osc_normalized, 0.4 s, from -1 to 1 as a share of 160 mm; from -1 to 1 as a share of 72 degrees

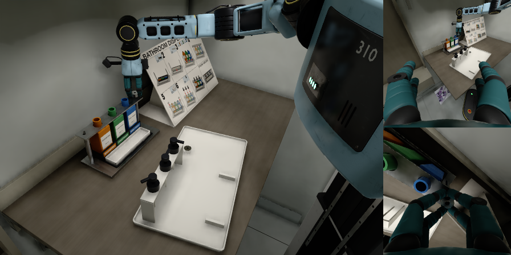R 493 -474 1015, 0 0 -100, 7 -100 0, 0, tips 18 -8 130, 19 8 130, -19 9 131, -19 -7 130. L 326 282 1238, 37 -85 -37, -92 -37 -8, 112, tips 19 66 131, 19 -66 131, -19 -66 131, -19 66 131. Base. Camera 374 332 1506, -9 -77 -63, -100 7 5

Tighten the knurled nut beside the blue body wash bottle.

[0.004, 0.005, 0.003, 0.002, 0.001, -0.001, 0.79, -0.001, -0.008, 0.004, 0.000, 0.007, 0.005, 0.000, 0.005, -0.001, 0.000, -0.009, -0.002, 0.002, 0.003, -0.001, 0.000, 0.000, 0.000, -1.00, 0.000, 0.000, 0.000, 0.000, 0.000, 0.000, 0.000, 0.000, 0.000, 0.000, 0.000, 0.000, 0.000, 0.000, 0.000]
